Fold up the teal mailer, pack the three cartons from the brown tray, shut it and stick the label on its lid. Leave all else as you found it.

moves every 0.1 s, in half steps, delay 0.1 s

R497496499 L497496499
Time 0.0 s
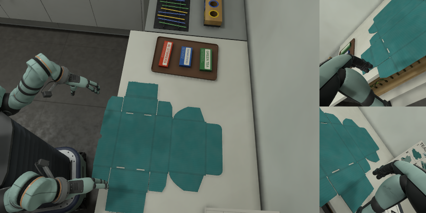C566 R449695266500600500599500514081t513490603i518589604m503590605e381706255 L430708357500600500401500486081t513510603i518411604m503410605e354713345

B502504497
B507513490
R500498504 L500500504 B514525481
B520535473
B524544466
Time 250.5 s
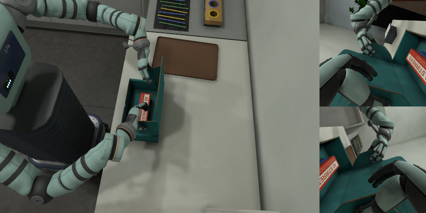C566 R492694326552581528510462592051t512498604i517562605m503562606e411699264 L496694367544581462509538592049t512499604i517438605m503438605e431690451

R500500500496502502500i500494500m500494500 L500500500503498501500i500505500m500505500
R500500500496504502500i500494500m500494500 L500500500505496502500i500505500m500505500
R500500500496504502500i500494500m500494500 L500500500i500505500m500505500
R500500500496504502500i500494500m500494500 L500500500504498500500i500505500m500505500
R500500500496504502500i500494499m500494499 L498500501505496502500i500505500m500505500
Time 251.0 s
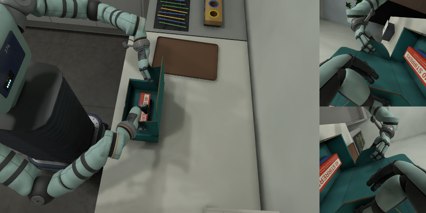C566 R492695326551583523514466593042t512498604i517553606m503553606e411698264 L497695368544583467506534594041t512499604i517446605m503445605e431689452

R497500499496502502500i500494499m500494499 L498500501i500505500m500505500
R497500499495502503500i500495500m500494500 L500500500503498501500i500505500m500505500
R500500500495504503500m500495500 L500500500505496502500i500505500m500505500
R500498500496504502500i500496500m500495500 L501500502505496502500i500505500m500506500
R498500501496502502500t500502501i500496500m500499500 L498500501504498500500i500506500m500506500
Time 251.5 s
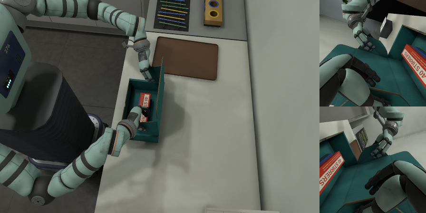C566 R493696325549585518518470594034t512498604i517546605m503544605e412696263 L497696368544585472502530595034t512499604i517453606m503453606e432688452

R500500500496502502500t501511501i500495498m500498499 L498500501504498500500t501494500i500502499m500501499
R500500500496504502500t501524500i499489495m501495497 L500500500504496500500t501483500i500507496m500502498
Rt502535496i499484490m501491494 L500498500503498501500t502471497i499514492m500505496
Rt502532494i499486491 Lt503465493i499517489m501508495
Rt503530490i499489494m501490496 Li499510493
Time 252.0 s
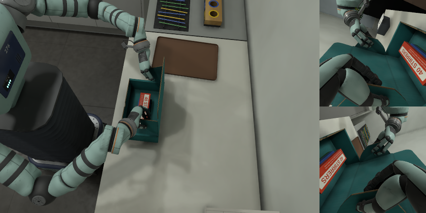C566 R493697325548586514520473594003t513519605i517532599m504536601e413696263 L498697369544586476500527596007t513482604i517466601m503459603e433687452

Ri498486493 Lt502474491i498515493m501511497
Ri497484492 Li498516492
Rt502525490i497483490m501494498 Lt502475490i497518489
Rt502528488 Lt503471488
Rt502530488i497486490 Lt503470487m501505497
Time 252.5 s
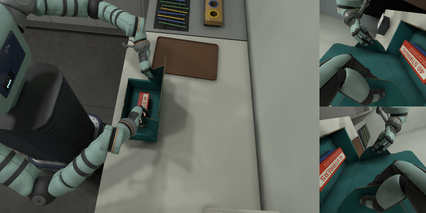C566 R493697325548586514520473594000t513519604i517531601m504531601e413696263 L498697369544587476500527596000t513479604i517468602m504467601e433687452

L496496497
R496496500 L495498498t503470488
R489502497502498499500 L488504504499502498500
R482508496503498496500 L482510509497504495500e480522506
R477514498500500487500 L478516509495504485500
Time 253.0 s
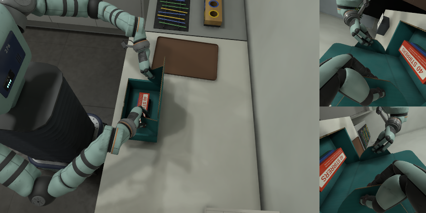C566 R492698325549586515520473594000t513520604i517531601m504531602e411697262 L496698369545586476501527596000t513478604i517467602m504467602e431688453

R474518502500500478500t504529489m501495496e459544507 L473522505494502476500
R475518504501498475500e453548513 L474524502494500471500t504471488m501507496
R477520503501498475500 L477524503495502469500
R479520499500492482500 L482522505498504465500
R482520496501484488500 L486520503500506464500
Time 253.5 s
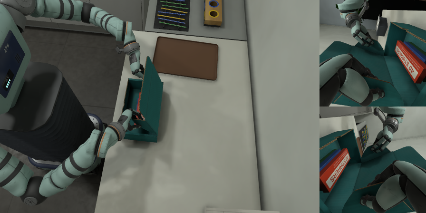C566 R485702325565575515513470594000t512520604i517531601m504532602e399707264 L491703371564571471510529595000t512478604i517468602m504467602e418700456

R484522495501480493500 L490516503500508464500
R484522495497478495500m501494495 L490514503502510463500
R485524492495478496500 L490512503502510463500t505471488m501508494
R487524493495482496500i497485489 L489512505502508463500e468520503
R492516497496488497500 L489512505502508463500e471516504
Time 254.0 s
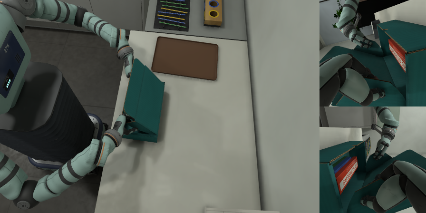C566 R481708323566571525493472596000t511521603i517532601m504532601e395708260 L489707372582545466527522594000t513478604i517468601m504467603e408706457

Rt507528490i497484489 L491512505502508463500e476510506
L493512504502508465500e477510503
L491514505502510465500e473518491
L491514505502510463500
L493514504502508465500
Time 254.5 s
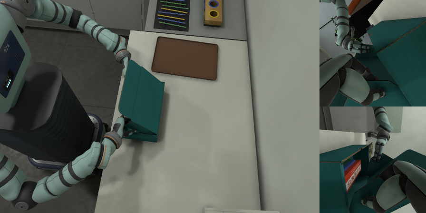C566 R481709323566570526490474596000t511521603i517532601m504532601e395707260 L487710374590516460540509591000t514478604i517468601m504467603e400711456

L496508500500506478500
Rt507528490i497483488m501492495 Lt503471489m501509493
hold
hold
Rt504515497i498491495m501496497
Rt499500500i500501500m500500499
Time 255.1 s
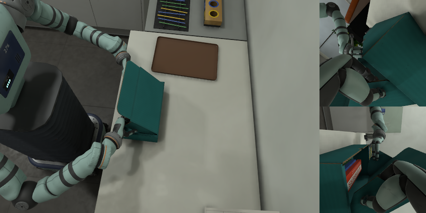C566 R481710323566570527490474596000t512520604i517532601m504532602e395708260 L487711374590504457543503590000t513479604i517468601m504467603e397715453

Rt500499500m500501500
Ri500501501m500502500
Rt500499499i500502501m500503500 Lm501510492
Rt500499499i500502501m500503500
Rt500495500i501514503m499514502
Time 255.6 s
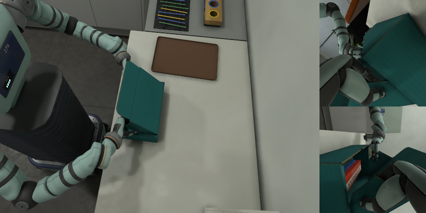C566 R481710323566571527489473596006t512516604i517535602m504535602e395707260 L487711374590504457543503590000t513479604i517468601m504467602e397715453

Rt501490500i501521503m499523503
Rt501485500i501528502m499524502
Rt501480499i500527501m500522502 L497498499
Rt500485500i500523500m500522501
Rt500494501 L497498499t502471489m501511491
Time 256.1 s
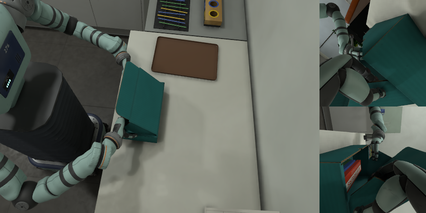C566 R481710323566571527489473596060t513495604i518569606m503567605e395707260 L486711374590504457543503590000t513479604i517468601m504467603e397715453

Rt500502501
Rt500505501i500503500
Rt500505500
Rt500505500
R484496499504498500500
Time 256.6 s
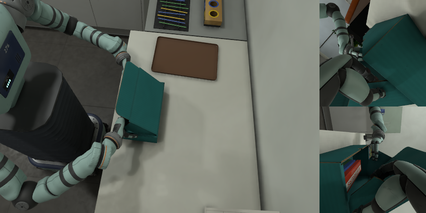C566 R481710323565571527489473596064t513500605i518577606m503576605e395707260 L486711374590504457543503590000t513479604i517468601m504467602e397715453

R461494498511492499500 Li497515490m502511490
R448490486514488497500
R451488469516486496500
R464484451519484497500e465502480
R480480429520486499500e477492476
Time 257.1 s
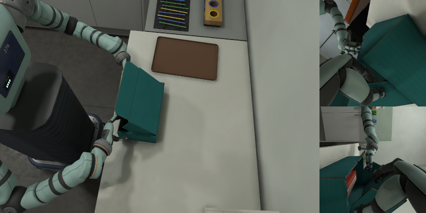C566 R470707317563564543479461590062t513502605i518577606m503576605e384709255 L486711374590505457543503590000t513478604i517468601m504467602e397715453

R495472437516496505500e489484474
R506458468509514513500e502480477 Lt502472489m502512489
R513450491503526519500
R515448503501530520500
R514450506500532518500
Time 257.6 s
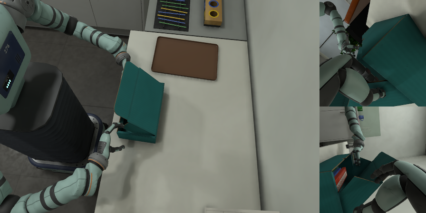C566 R471697309561569540497452588062t513502605i518577606m503576605e385703248 L486711374590505457543503590000t513479604i517468601m504467602e397715453

R514450506500532518500
R513450504498530519500
R515450503498530519500e536462486
R514450506501530520500
R514450506501530520500
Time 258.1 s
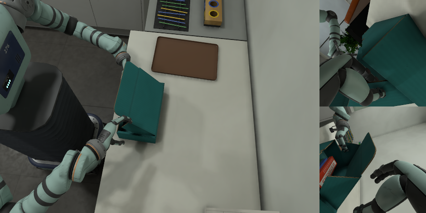C566 R476684309556580521531456584062t513502605i518577606m503576605e393692243 L486711374590505457543503590000t513479604i517468601m504467602e397715453

R516450505500530518500
R516450505500532518500
R514450506501530520500
R514452506501528520500 Lm502513489
R512462505500522513500
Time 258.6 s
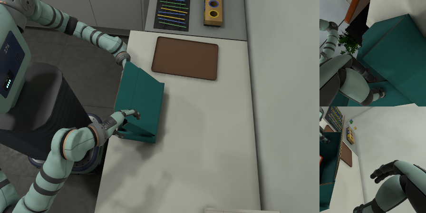C566 R481671310544590507562464570062t513502605i518577606m503576605e407677242 L486711374590505457543503590000t513479604i517468601m504467602e397715453

R504480503498512505500
hold
hold
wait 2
Lt502472490m502514488
R497496504
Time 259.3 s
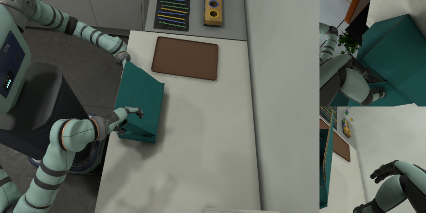C566 R481669310542591504566466567062t513502605i518577606m503576605e409674243 L486711374590505457543503590000t513479604i517468601m504468602e397715453

hold
hold
hold
R502498521504512507500e521500519
R506496542507524514500e541492533
R508494550508526516500
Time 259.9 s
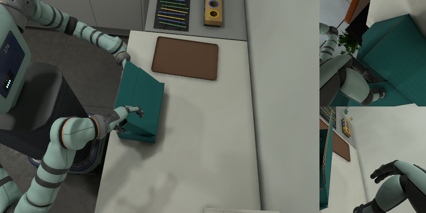C566 R482669313539592503571468562062t513502605i518577606m503576605e414673246 L486711373590505457543503590000t513479604i517469601m504468602e396715453

R509494549508526516500
R508494547509528513500
R507494548509528513500 Lm502514487
R506496551508528516500
R508498556507526514500
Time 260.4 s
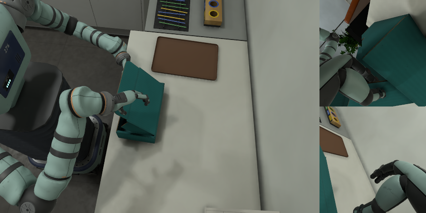C566 R484669327525597503589476538062t513502605i518577606m503576605e426666258 L486711374590505457543503590000t513479604i517469601m504468602e396715453

R509500567506522512500
R508502577505516509500
R507506580504508503500
R505508576
R505508567
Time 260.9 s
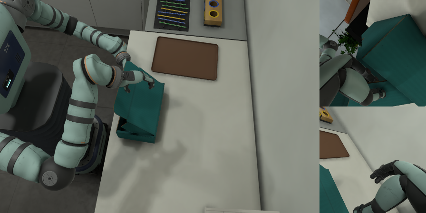C566 R487671347517599504596483522062t513502605i518577606m503576605e436661277 L486711374590505457543503590000t513479604i517469601m504468602e396715453

R504506556
R501502533
hold
R497498499500500500500 Lm502515486
hold
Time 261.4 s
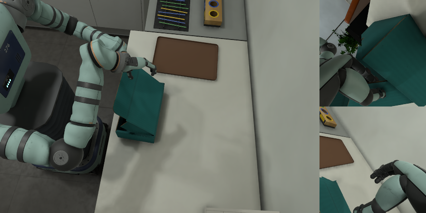C566 R488672357517598504596483522062t513502605i518577606m503576605e438661284 L486711374590505457543503590000t513479604i517469601m504468602e396715453

R495498498 Lt501479494i498511493m502511490
R489504501e498514501 Lt500492499i499504498m501504497
R481510503500502500500 Lt500501500i500499500m500499500
R477512503 Lm500499500
R477510503500502500500 Lt500501500i500498501m500498500
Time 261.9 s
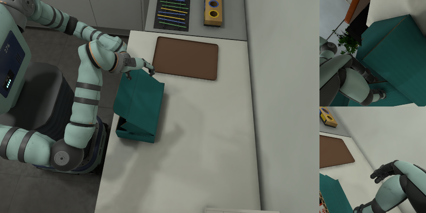C566 R486674358517598504596483522062t513502605i518577606m503576605e438664284 L486711374590504457543503590001t513481605i517468601m504467602e396715453

R487504500 Lt500501499i500498501m500498500
L496496500501502502500t501504499i501492501m500492500
R497498499 L481494507504508512500t501507500i501481503m500484502
L465494515505514522500t500503500i501481503
L457492522505516527500t500499501i500484502m499485503
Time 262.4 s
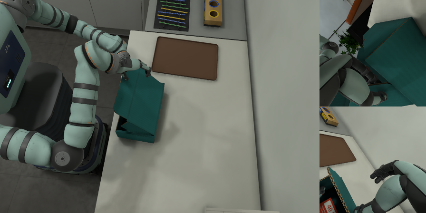C566 R484676358517599503596483521062t512502605i518577606m503576605e438664284 L484711375588511453547505588018t513486604i518456604m504456603e397711459

L459492521505518527500t500495501
L470500511502524521500t500494500i500496500
L480506501497528513500t500494500m500497500
L492508493494530505500t500495500
L501508484492532502500
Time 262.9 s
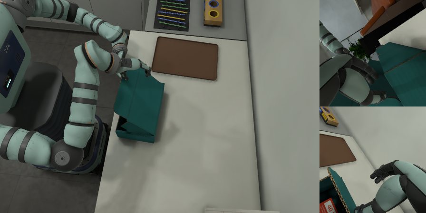C566 R484676358517599503596483521061t512503605i518577606m503576605e438664284 L475713378572527436563514577024t513480604i518444605m503444605e400706463

L508506476494530501500
Rt501499500 L512504476494524501500
Rt501498499 L507508483496514500500
L500512491500506500500
hold
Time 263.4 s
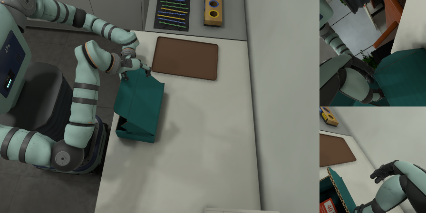C566 R484676358517599503596483521062t513502604i518577606m503576605e438664284 L477716373556523421577519560022t513478605i518444605m503443605e408707456

Rt501499500 L497502499
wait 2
L499498498
Lt503501500
R496498497
Rt500498500 Lt504501500
R498498496
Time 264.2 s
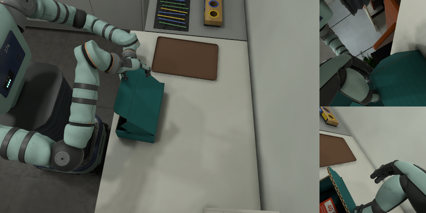C566 R484676358517599503596483521062t513502604i518577606m503576605e438664284 L477716373556523421578518560021t511477604i518444605m503443605e408707456

Lt504501500
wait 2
R485512501502504499500 Lt504502500
R472526503501506497500
R469530505500504496500t499499501 Lt504502501
R471530504502502490500
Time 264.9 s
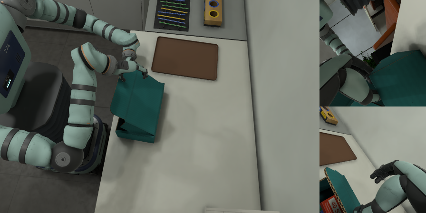C566 R479681358519598503596481518063t513501604i518577606m503576605e437667283 L477716373556523421578518560022t512478604i518444605m503443605e408707456

R474532502503502480500 Lt505502501
R478536500504500473500t500499500
R487540497505500475500
R500544496504500482500t501499499
R513544495501500493500 Lt503501500
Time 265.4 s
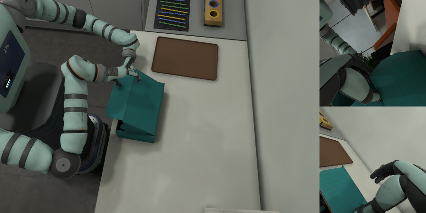C566 R476690359537592507591462516063t513501605i518577606m503576605e432678280 L477716373556523421578518560022t513479605i518444605m503443605e409707456

R523540497500500504500
R528536497497500515500
R529532496496500522500t501503500
R529528496496500527500e511480508
R527524495494500528500 L498498501t503501501
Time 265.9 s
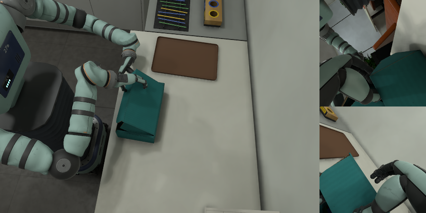C566 R482700358521598504596478517064t513500604i518577606m503576605e433676281 L477716373556523421578518560022t513478604i518444605m503443605e409707456

R516512496497500517500t500504501 L494488510499502503500
R506502499 L488478524499504503500e498482526
Rt499505501 L478476540502500504500t501500500
R497498499t499505500 L472478550505496509500t498499499
R493504499501500497500t499504500i500499500m500499500 L483474551506490517500t497499499
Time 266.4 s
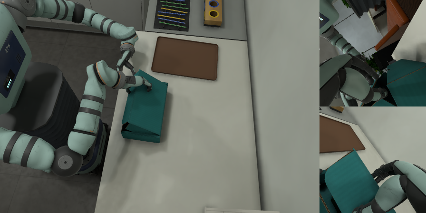C566 R484702358514599503598486517064t513501604i518579605m503576605e434675282 L473712381555528421577520561023t515479605i518444605m503443605e405702465

R493512499500500496500t500507501i500495501m500498500 L499472547509484522500
R493516499501500493500i500494501m500497500 L510474542511482526500
R492516497502498495500 L514474536512482523500
R495512498501498497500 L507482519507490514500
hold
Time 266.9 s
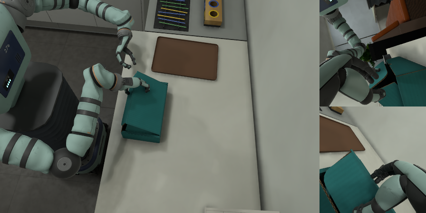C566 R482705358519598504597481518062t514502605i517578606m503575605e432678281 L475707392559546433562528573022t513478604i518444605m503443605e403692475

L499498498
hold
R501502497
R507506496501498497500
R513510495501498493500
R512512496502498490500
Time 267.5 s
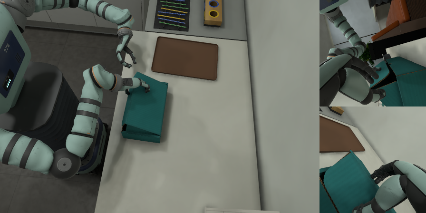C566 R484706358521598504596479518062t514501605i518577606m503575605e432679280 L475707392558546433562528573022t513478604i518444605m503443605e403692475

R507514496502496490500
R501516497502498490500
R493516499503500492500t499507500i500497500
R493510499502500495500
hold
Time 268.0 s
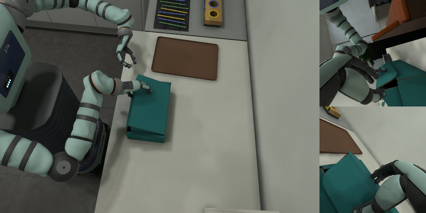C566 R484709358530595506593470519062t514502605i518577606m503576605e430682278 L475707392558546433562528573022t513478604i518444605m503443605e403692475

Rt498506500
hold
Rm501497500 L501498497
L520504490501496502500
L539510480501494502500
L546512476501492502500e537506472
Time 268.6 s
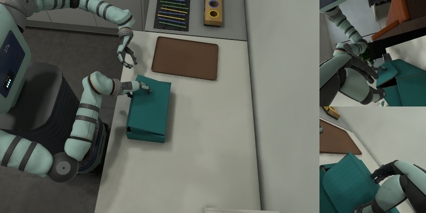C566 R484710358530595506593469519062t513502605i518577606m503576605e430683278 L478708391559546434560529574022t513478604i518444605m503443605e407694472

L547512474500492504500e537504472
L548512475500492504500
Rt499506500 L545512477501492502500
L534514483501492502500
L520518487
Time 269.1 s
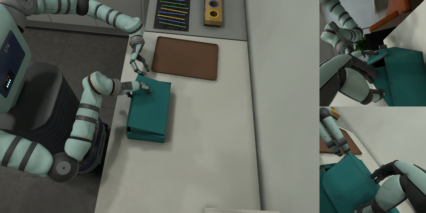C566 R484710358530595506593469519062t513502605i518577606m503576605e430682279 L492712385562548438554531578022t513478604i518444605m503443605e416696463

Rm500498500 L510520493
R499498498t499505500 L501520497
R499490498499496503500t499503500i500498500m500499500 L497512499
R501480497t499502500i500499500 Li501500500
R504476498500496500500 Li501500500
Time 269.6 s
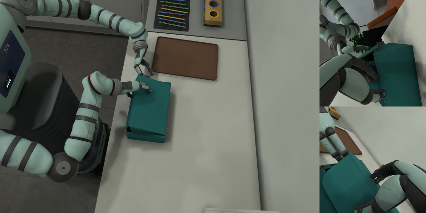C566 R484708358529595506593470520061t513502604i517577606m503575605e430681278 L494716384563548439553531579022t513478604i516443605m503443605e416698461

R506474499500496500500t499501500
R510474497t499500500m500502500
R509476495499500503500t499501500 Li502502500
R505484497
hold
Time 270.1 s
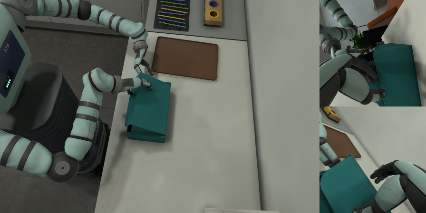C566 R486702358528596506593471522064t514500604i517576606m503576605e432678278 L494717384563548439553531579023t513478604i516442605m503443605e416698461

Rt498503501 Li502503500
Rt498504501
R501500497 Li503503500
R506506495t498505500
R512514494500498500500t498505500
R517516494499498503500t497505500 Li502504499
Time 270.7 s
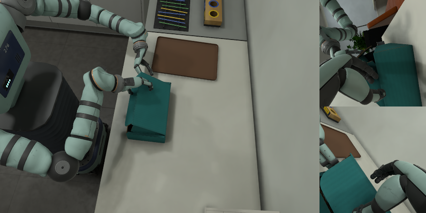C566 R487703358528596506593472522063t514501605i517576606m503577605e432678278 L494716384563548439553531579023t513478604i517442606m503443605e416698461

R518514495499500507500t497505500 Lm500500501
R512516496 Li502504499
R503518496501500497500
R496520497502500490500t496506500e494512492
R493518499502498490500e492512493
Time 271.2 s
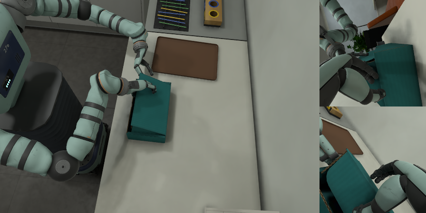C566 R489708357526596506594474522063t514501604i517576606m503577605e431679278 L494716384563548439553531579022t513478604i517443605m503444606e416698461

R495510498501498493500e493510495
hold
Li502504499m500500499
hold
Rt497502501i501501500m500502500
R499500498t496496501i501508500m500508500 Li502505499
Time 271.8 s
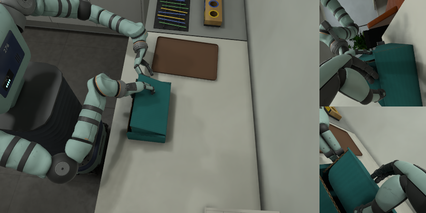C566 R488709357530595507593469522062t513502604i517577605m503577605e430680278 L494716384563548439553531579022t513478604i518443605m503444605e416698461

R498498496500500500500t496489499i501512499m500513500
R496498497t497490498i500511498 Li502505500m500499501
R494502496499500503500t498493497i500505499
R492504497t499496498i499501500
R490502498499500503500t502498500 L498504501
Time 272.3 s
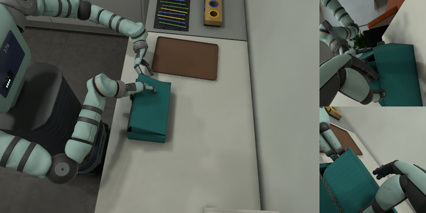C566 R487710357528596507593471522081t510490603i518590604m503590605e430681277 L494716384563548439553532579022t513478604i518443606m503443605e416698461

R488504499498500505500t503500501 L500496513i502505499
R488506499499500507500 L503482528
R488506499499498507500 L505466536502498499500i500502499
R488510499497498508500i501497501m501498500 L503456537i498497500
R488510499498500510500 L500454536e502468526
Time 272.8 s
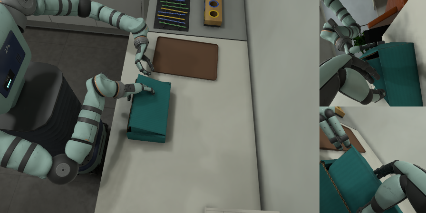C566 R485712356524597506594476523081t513489603i517592603m503592605e430681277 L495712390563549440552531580020t513478604i520447605m503443606e415694465

R491508500498500510500m501497501 L501456533
R495508498498500510500i501498501 L501472520i499498500
R496508497497500508500 Li500499500
R497508499497500508500i500498501
R496508500497500508500
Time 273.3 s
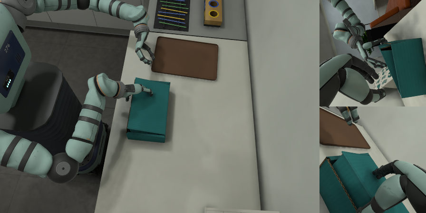C566 R484714357517599504596483523081t513489603i518589604m504590605e430681278 L496705396563549440552531580022t513478604i518443605m503443606e415690469

R496506500499500507500m500498501
R497506499499500507500
R497508499498500505500i500499500
R497508499i500501500
R496506497499500503500m500497500
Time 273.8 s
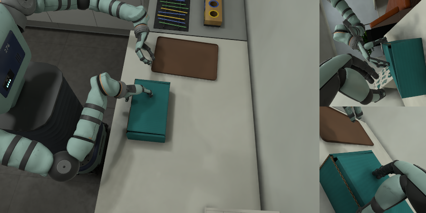C566 R483716357512599503597488523081t513489603i518587605m504590605e431681279 L496705396563549440552531580022t513478604i518443605m503443606e415690469

hold
Ri500501500
R497500499
Rm499496501
hold
Rt500503501i500497501m500494501 Lt500498500i500502500m500504499
R496504497t500508501i500492501m500490500 Lt500495500i500504500
Rt500511501i500488500m500487500 Lt500499500i500501500m500501500
